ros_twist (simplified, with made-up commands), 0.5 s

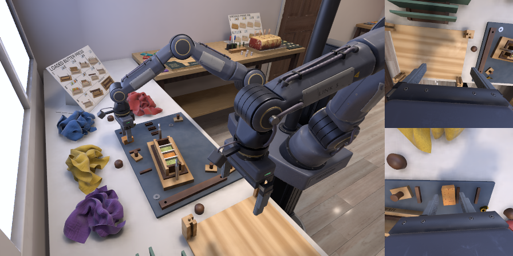R 602 -370 847, 0 0 -100, 12 -99 0, 50. L 471 250 1064, 0 0 -100, 0 -100 0, 110. Base. Camera 743 493 1486, -40 -71 -58, -88 48 2

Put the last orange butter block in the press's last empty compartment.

right_twist: {linear: {x: 0.000, y: -0.001, z: -0.001}, angular: {x: 0.00, y: 0.00, z: 0.00}}
right_gripper: {position: 0.026}
left_twist: {linear: {x: 0.000, y: 0.000, z: 0.000}, angular: {x: 0.00, y: 0.00, z: 0.00}}
left_gripper: {position: 0.110}
cmd_vel: {linear: {x: 0.000, y: 0.000}, angular: {z: 0.000}}
